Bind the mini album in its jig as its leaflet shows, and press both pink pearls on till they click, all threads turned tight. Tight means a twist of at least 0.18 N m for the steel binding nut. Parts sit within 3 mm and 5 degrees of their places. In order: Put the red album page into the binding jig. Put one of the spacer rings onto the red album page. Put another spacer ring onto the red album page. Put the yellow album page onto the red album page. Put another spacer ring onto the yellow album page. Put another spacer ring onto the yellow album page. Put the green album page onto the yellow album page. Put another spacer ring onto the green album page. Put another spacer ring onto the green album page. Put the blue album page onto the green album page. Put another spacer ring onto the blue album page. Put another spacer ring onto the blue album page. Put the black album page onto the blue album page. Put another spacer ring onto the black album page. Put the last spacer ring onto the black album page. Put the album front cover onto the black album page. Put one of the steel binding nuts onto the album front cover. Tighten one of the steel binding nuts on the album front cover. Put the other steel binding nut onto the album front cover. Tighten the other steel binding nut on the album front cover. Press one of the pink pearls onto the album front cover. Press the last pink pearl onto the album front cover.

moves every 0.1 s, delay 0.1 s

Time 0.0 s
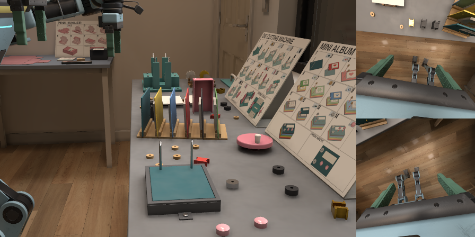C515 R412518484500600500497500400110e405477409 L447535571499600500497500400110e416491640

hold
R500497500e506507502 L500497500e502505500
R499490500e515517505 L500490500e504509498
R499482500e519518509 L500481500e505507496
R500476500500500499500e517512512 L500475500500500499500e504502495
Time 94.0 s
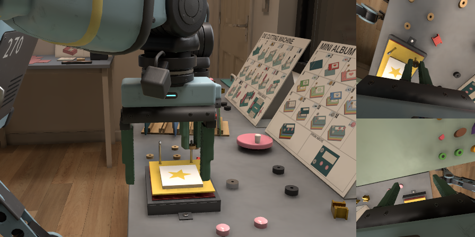C515 R495552368500600500401500489087e439488316 L506570440500600500593500537017e483488508

L500514500
hold
hold
hold
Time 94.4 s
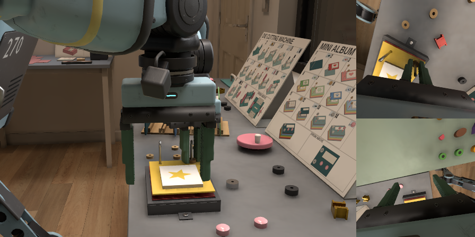C515 R495552368500600500401500489087e439488316 L506576440500600500593500537017e482492507

L500500500
hold
hold
L500500500500500500517
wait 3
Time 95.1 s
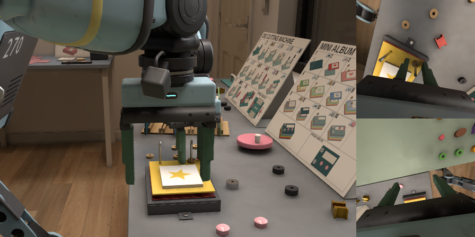C515 R495552368500600500401499489087e439488316 L506576440500600500593500537034e482492507

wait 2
L500492500
L500477500
L500462500
L500450500
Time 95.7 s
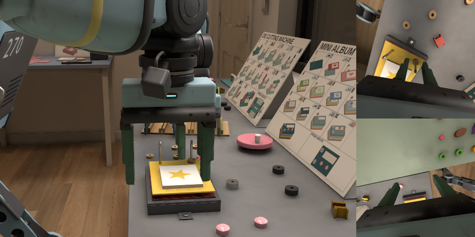C515 R495552368499600500401499489087e439488316 L506572440500600500593500537034e483489508

L500444500
L500442500e496465506
L498444504500501501500e495465507
L496446510500502501500e496470514
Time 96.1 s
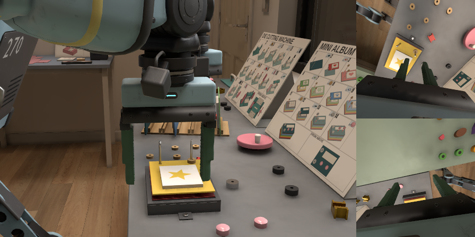C515 R495552368500600500401499489087e439488316 L506548440500600500593500537034e482475511

L494460524500504500500e495477528
L489483542500506500500
L487501553500508501500
L486508556501509501500
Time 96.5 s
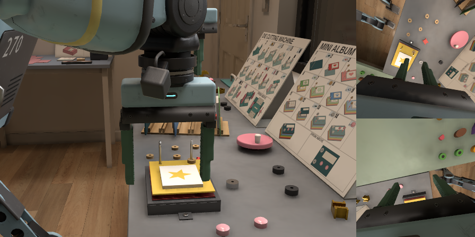C515 R495552368500600500401500489087e439488316 L503532451501600500595500532034e480465524

L485509556501509500500
L485509556500509500500
L485509556500509501500e480504552
L485510556501509501500e476503550
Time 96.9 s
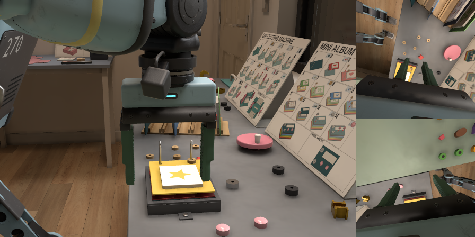C515 R495552368500600500401500489087e439488316 L497535475501600499598500518034e475466548

L485509556501509500500e472505549
L485508556501509500500e468507548
L485509556501509501500e464509547
L485509556500509501500e461511542
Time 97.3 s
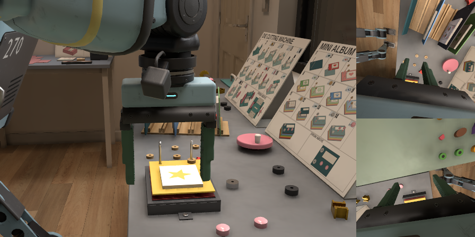C515 R495552368500600500401500489087e439488316 L490539500501600500600499505034e463468570

L485509556501509501500
L485508556501509500500
L485509556500508500500
L485509556500508500500
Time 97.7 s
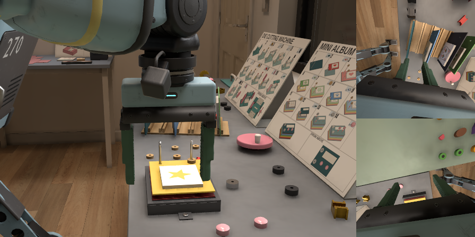C515 R495552368500600500401500489087e439488316 L484543524500600500600500491034e444474589

L485509556501509501500
L485509556501509501500
L485509555501509500500
L485508556501509500500
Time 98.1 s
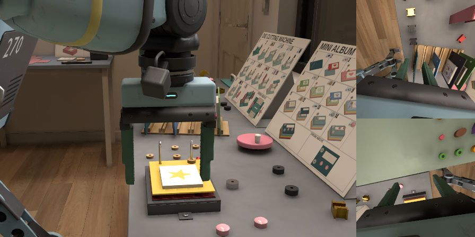C515 R495552368500600500401500489087e439488316 L478546549500600499597500478034e421483600

L485508556501509500500
L485509555500509500500
L485511554500509500500
L486516553501509501500e471512497
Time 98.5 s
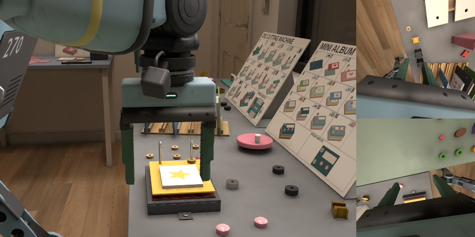C515 R495552368500600500401500489087e439488316 L471550573500600499594500465034e400489603

L489527542501507501500e482512497
L494541525501504500500e494506499
L497544511
L499537503
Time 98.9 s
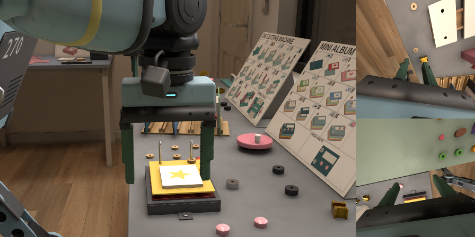C515 R495552368500600500401500489087e439488316 L467562591500600500590500456034e392493602

L500523500
L500510500
L500502500
hold
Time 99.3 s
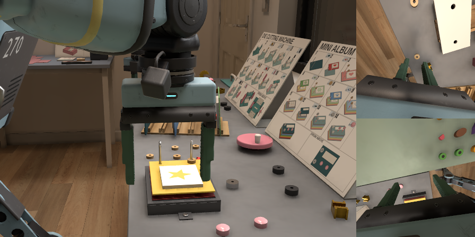C515 R495552368499600500401499489087e439488316 L466573592500600500589501455034e395493603

hold
hold
L502514499500501500500
L504528498
L503530499
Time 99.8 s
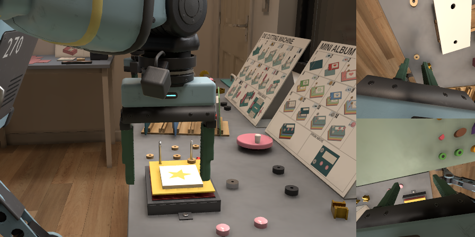C515 R495552368500600500401500489087e439488316 L467575592500600500589500455034e396492603

R500500500 L502524500500500499500
L500513500
hold
L500500500
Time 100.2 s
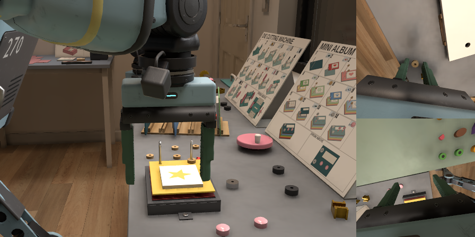C515 R495552368500600500401499489087e439488316 L467586592500600500589500455034e402492603

hold
hold
hold
L500500500500500500466
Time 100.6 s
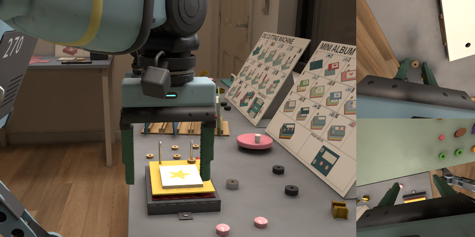C515 R495552368500600500401500489087e439488316 L467586592500600500589500455034e402492603

hold
hold
hold
hold
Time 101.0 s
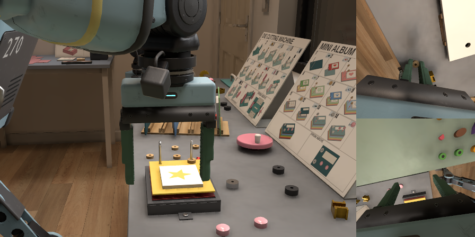C515 R495552368500600500401500489087e439488316 L467586592500600500589500455017e402492603

hold
L500484500
L500467500
L499452499
L499444499
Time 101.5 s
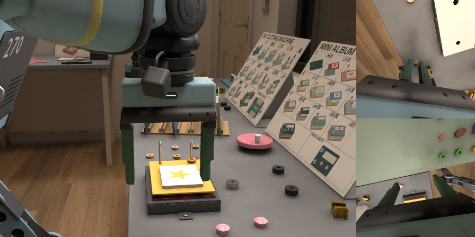C515 R495552368500600500401499489087e439488316 L467576592501600500589500455017e398492603

L500440500
L500440500499500501500
L500440499
L501442495500498501500
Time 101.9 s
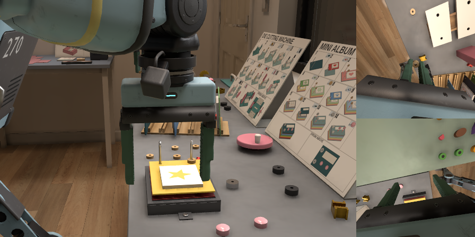C515 R495552368500600500401499489087e439488316 L467550592501600500589499455017e391492602

L503455479500490501500
L506472461500481500500
L508491449500475500500
L508505444499473500500
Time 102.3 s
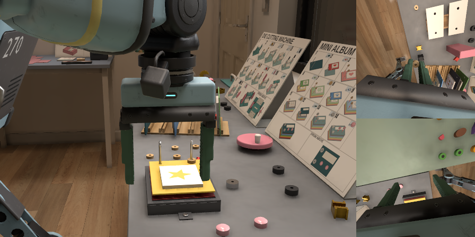C515 R495552368500600500401499489087e439488316 L469533580501600501596500473017e395489603

L508511442499472500500
L509512442499471500500
L509511442499471499500e544487495
L508511441499472499500e548484492
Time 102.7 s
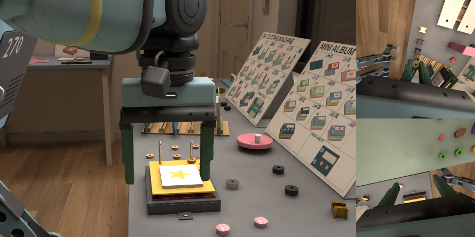C515 R495552368500600500401499489087e439488316 L472538555500600501599500515017e409486602

L508511442499472499500e552485486
L508512442499471500500e555489480
L509511442499471500500e558490474
L509511441499472499500e557492470
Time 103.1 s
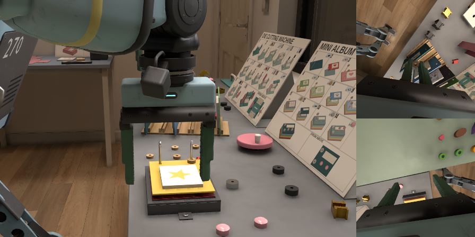C515 R495552368500600500401500489087e439488316 L475543530500600501583500555017e432479596

L508511441499472499500e556495463
L508511442499471500500e553498458
L509511442499471499500e549501454
L508512442499471499500e545504449
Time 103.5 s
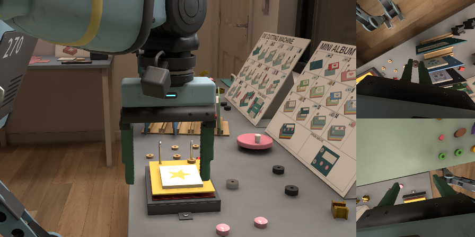C515 R495552368500600500401500489087e439488316 L478547505500600501553500585017e456477580

L507512442499471500500e539505449
L508511442499471500500e534506446
L508510442499472499500e529508444
L507512442499472499500e524511443
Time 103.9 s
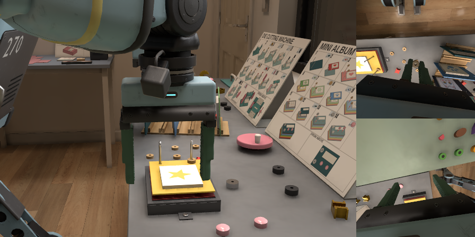C515 R495552368499600500401499489087e439488316 L481553479500600501512499599017e474479556

L508510442499471499500e518509444
L508511443499471500500e513510444
L508511444499472500500
L507511446499474500500
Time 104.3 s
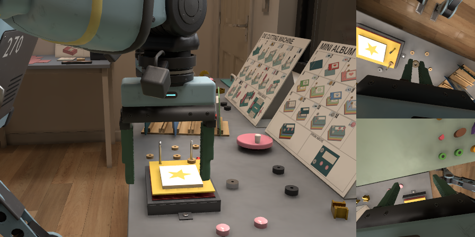C515 R495552368499600500401499489087e439488316 L484557454500600500470500595017e482483531

L506508456500478499500
L505506470500484499500
L503503485499492500500
hold
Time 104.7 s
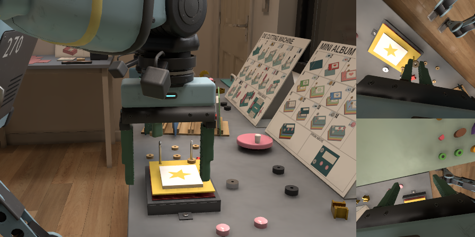C515 R495552368500600500401499489087e439488316 L486561437500600501444500583017e483488512

hold
hold
hold
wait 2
L506504504
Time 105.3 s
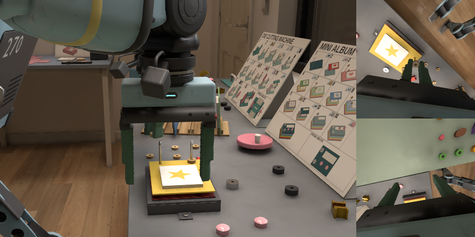C515 R495552368500600500401500489087e439488316 L487561437500600500443500582017e483488511

L510509507
L507509505
L502506501
L500505500
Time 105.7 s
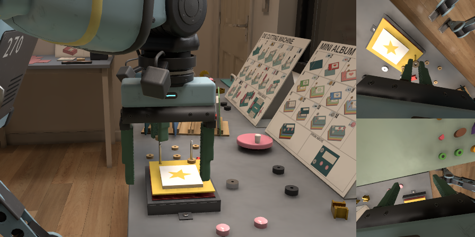C515 R495552368500600500401499489087e439488316 L489563439500600500443500582017e483490513

L500507500
L500516500
L500524500
L500526500
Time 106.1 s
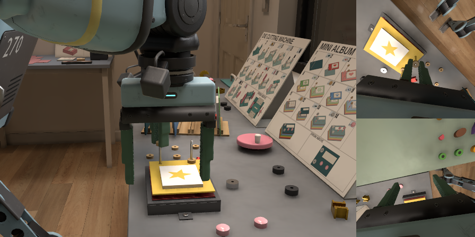C515 R495552368500600500401500489087e439488316 L489567439500600500443500582017e483492512

L500523500500500499500
L500514500
hold
hold
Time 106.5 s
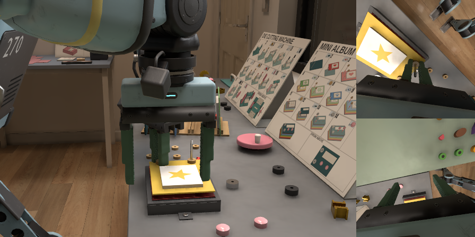C515 R495552368500600500401499489087e439488316 L489577438500600500443500582017e482497511

hold
hold
L500501500500500500517
hold
hold
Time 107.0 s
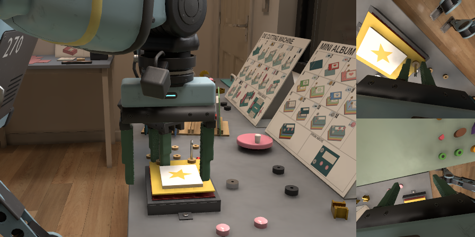C515 R495552368500600500401499489087e439488316 L489577438500600500443500582033e482497511

hold
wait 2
L500492500
L500477500
L502462503500502500500e502475507
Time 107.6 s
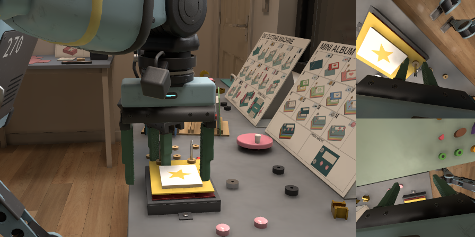C515 R495552368499600500401499489087e439488316 L489576438500600500443500582034e482497511

L504453509501507500500e502469512
L508459517501514500500
L512477525501521500500
L515489531501526500500
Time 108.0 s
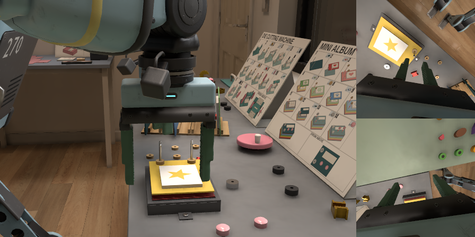C515 R495552368499600500401499489087e439488316 L491558442501600501453500588034e483486517

L516495533501528500500
L516496532501528500500
L516496531501527499500
L516495532501527499500
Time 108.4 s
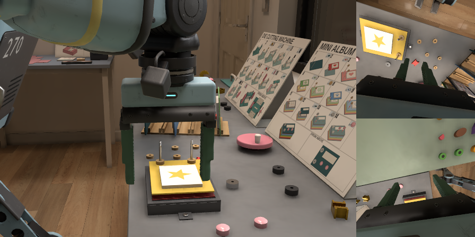C515 R495552368500600500401500489087e439488316 L498555456501600501492499600034e483484529

L516495533502528500500
L516496532502528500500
L516496532501527499500
L515496532501527499500
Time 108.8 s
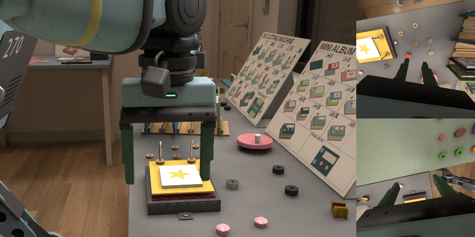C515 R495552368500600500401500489087e439488316 L505552470503600502533497594034e480482541

L515495532501528500500e492494521
L516496532501528500500
L516496532501527499500
L515496532501527499500
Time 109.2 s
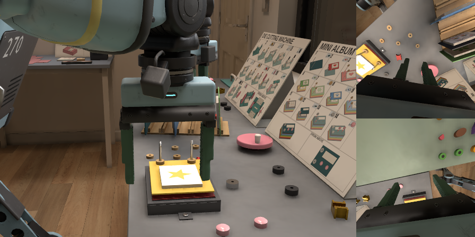C515 R495552368500600500401500489087e439488316 L512550484504600501568496573034e477481551

L516495532501528499500
L516495532502528500500
L516496532502527500500
L515496531501527499500
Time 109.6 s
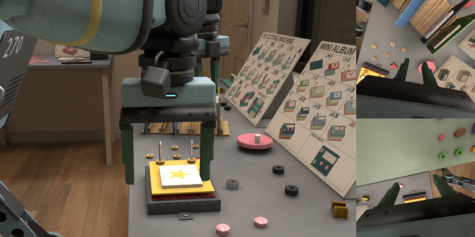C515 R495552368500600500401500489087e439488316 L519549498506600500592495539034e473481560

L515496531501527499500
L513496527501524500500
L510497520501518500500
L506498512501511500500
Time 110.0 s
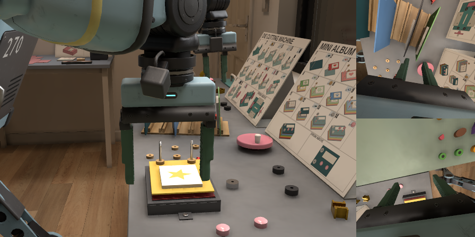C515 R495552368500600500401500489087e439488316 L526547511506600499600494501034e469482566

L502499505500505500500
L501500501
hold
hold
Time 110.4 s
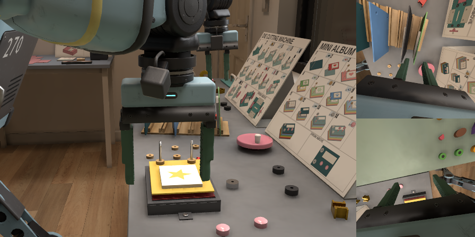C515 R495552368500600500401500489087e439488316 L527546514506600498599494490034e468482567

hold
L502509499501500501488
L504518498501500502500
L504522499501500502500
L503521499
